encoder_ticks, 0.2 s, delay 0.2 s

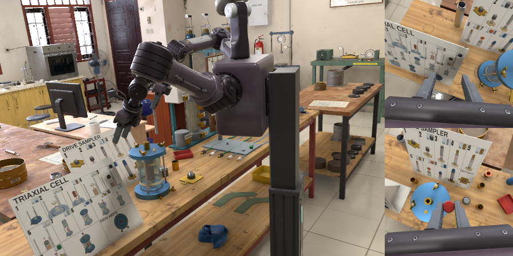R joints 129 41 -110 118 -71 3 -23, 512 -123 406, 46 8 -88, 18 -98 1, 21. L joints -25 120 39 135 -65 -2 -22, 457 247 375, 50 0 -87, 0 -100 0, 50. Torso joints 812. Base. Camera -298 1284 759, 39 -88 -28, -92 -38 -8
3519,2510,798,3389,1243,2082,1785,21,1766,3414,2493,3588,1313,2028,1794,50,812,0,0,2048

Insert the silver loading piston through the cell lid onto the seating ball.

3488,2377,831,3308,1285,2101,1762,0,1766,3414,2493,3589,1314,2028,1795,50,813,0,0,2048
